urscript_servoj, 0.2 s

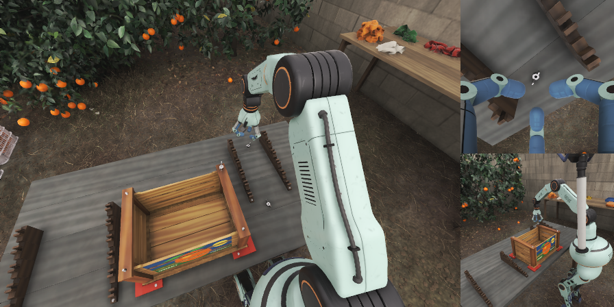R joints 7 40 79 1 54 -29, 570 -73 119, -1 0 -100, 93 36 0, 32, tips 0 -24 132, 20 12 133, -21 12 133. Torso joints 277. Base. Head -18 52. Camera 44 186 721, 59 -20 -79, -32 -95 0
servoj([0.1267, 0.6981, 1.3813, 0.0262, 0.9350, -0.5103])
rq_move(198)
set_thumb([0.000, -0.024, 0.132])
set_index([0.020, 0.012, 0.133])
set_middle([-0.021, 0.012, 0.133])
set_torso([0.277])
set_base([0.000, 0.000, 0.0000])
set_head([-0.3221, 0.9052])

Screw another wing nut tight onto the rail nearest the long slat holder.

servoj([0.1482, 0.8192, 1.2860, 0.0174, 0.9021, -0.5442])
rq_move(197)
set_thumb([0.000, -0.024, 0.133])
set_index([0.021, 0.012, 0.133])
set_base([0.000, 0.000, -0.0003])
set_head([-0.3208, 0.9050])
